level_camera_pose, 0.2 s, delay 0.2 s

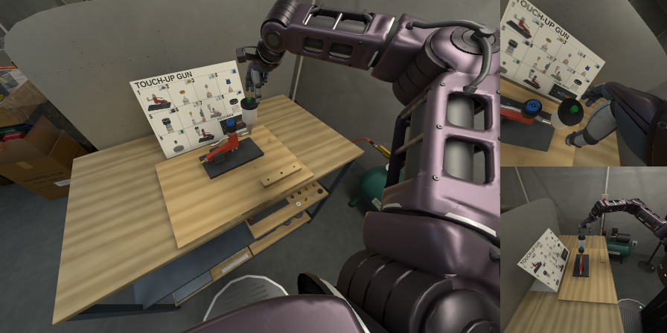R 11 251 493, -5 100 -1, -28 0 96, 64, tips 12 3 105, 22 83 105, 6 77 106, -8 34 55, -18 33 50. Base. Camera 1379, 0 77 64, 100 0 0
R503563373495600499472500596064t500500500i500500500m500500500r500500500l500500500 B500500500

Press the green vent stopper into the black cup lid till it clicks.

R508551355495600498472500596081t500487498i498507499m500513499r500500499
